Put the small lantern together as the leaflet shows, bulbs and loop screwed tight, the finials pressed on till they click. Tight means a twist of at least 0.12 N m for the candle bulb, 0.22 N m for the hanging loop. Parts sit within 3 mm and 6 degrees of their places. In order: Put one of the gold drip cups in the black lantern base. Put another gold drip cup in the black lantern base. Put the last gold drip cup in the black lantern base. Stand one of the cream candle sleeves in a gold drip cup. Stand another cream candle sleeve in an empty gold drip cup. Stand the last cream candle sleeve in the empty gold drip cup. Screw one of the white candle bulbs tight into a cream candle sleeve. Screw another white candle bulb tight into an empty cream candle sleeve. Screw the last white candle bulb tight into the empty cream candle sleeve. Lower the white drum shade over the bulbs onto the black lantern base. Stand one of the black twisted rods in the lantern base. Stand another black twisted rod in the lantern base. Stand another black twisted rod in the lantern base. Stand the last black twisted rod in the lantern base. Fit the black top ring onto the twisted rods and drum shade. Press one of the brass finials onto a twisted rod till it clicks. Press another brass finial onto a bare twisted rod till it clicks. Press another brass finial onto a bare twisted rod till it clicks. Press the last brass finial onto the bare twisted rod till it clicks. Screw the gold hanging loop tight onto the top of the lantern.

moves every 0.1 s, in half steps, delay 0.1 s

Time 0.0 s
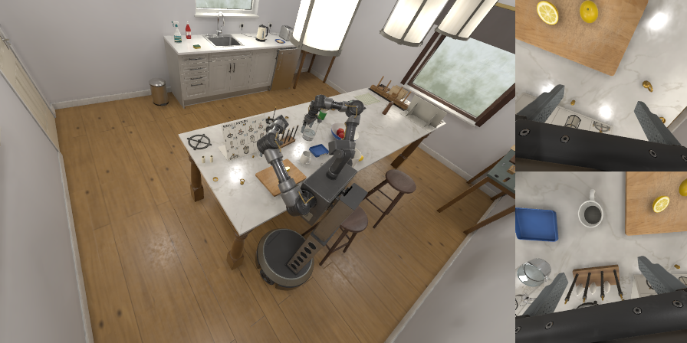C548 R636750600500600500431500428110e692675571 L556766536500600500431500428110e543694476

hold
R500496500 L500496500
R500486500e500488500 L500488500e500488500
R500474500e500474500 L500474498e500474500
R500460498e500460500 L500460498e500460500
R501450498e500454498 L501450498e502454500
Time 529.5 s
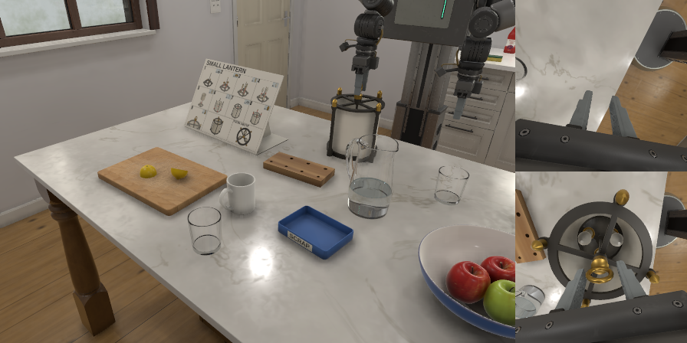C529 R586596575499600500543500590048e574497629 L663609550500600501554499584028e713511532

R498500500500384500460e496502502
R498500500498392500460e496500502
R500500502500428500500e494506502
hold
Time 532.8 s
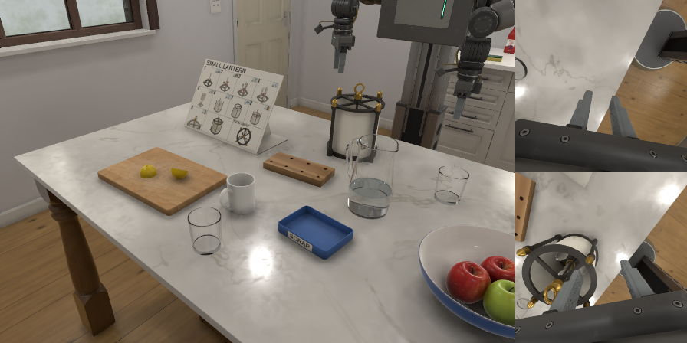C529 R570585606499600500494500600059e548489655 L663609550500600501554499584028e713511532

R451506600502506500500
R451506598502506500500
R453506596
R457506590500504500500
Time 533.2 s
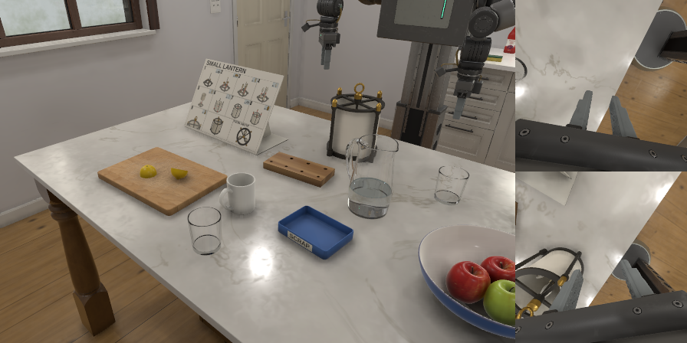C529 R561586626500600500498500600059e538489673 L663609550500600501554499584028e713511532

R465506572500504500500e475504574
R475504550
R486502526502502500500
R496500508
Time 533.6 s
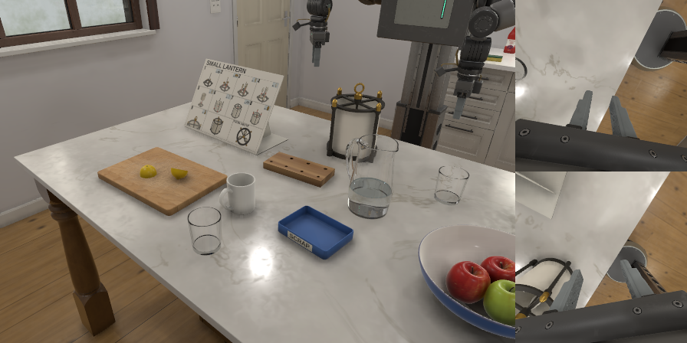C529 R554587639500600499500501600059e532490688 L663609550500600501554499584028e713511532

hold
hold
hold
hold
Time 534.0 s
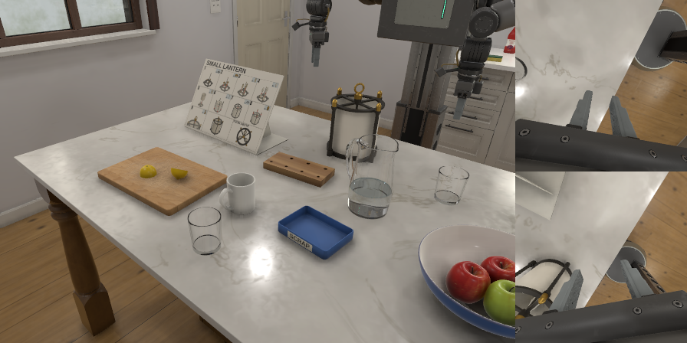C529 R554587639500600500501500600059e532490689 L663609550500600501554499584028e713511532

hold
hold
hold
hold
hold
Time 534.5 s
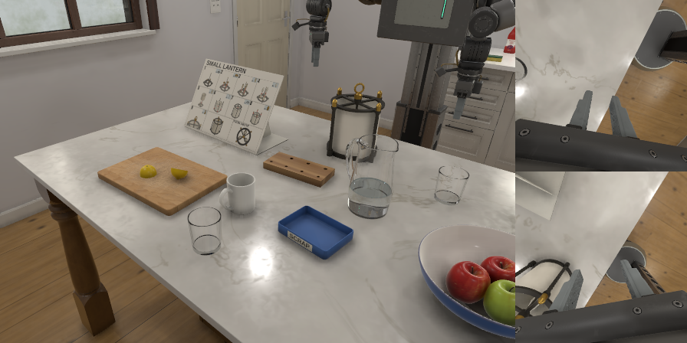C529 R554587639500600500501500600059e532490689 L663609550500600501554499584028e713511532

hold
hold
hold
hold
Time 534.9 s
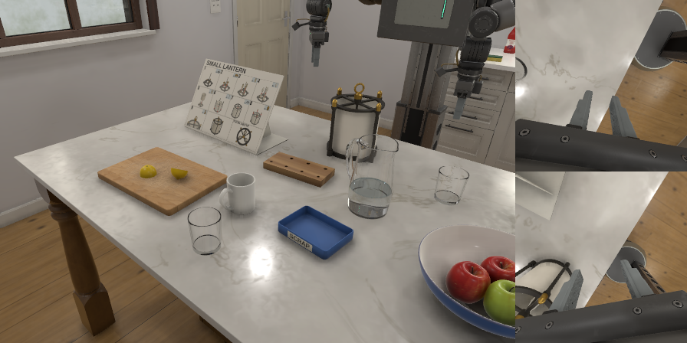C529 R554587639500600500501500600059e532490689 L663609550500600501554499584028e713511532

hold
hold
hold
hold
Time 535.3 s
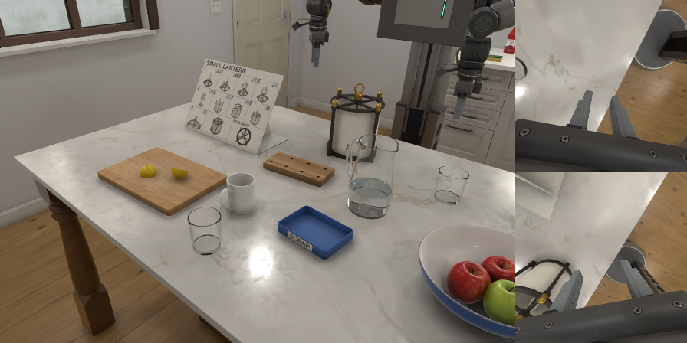C529 R554587639500600500501500600059e532490689 L663609550500600501554499584028e713511532

done
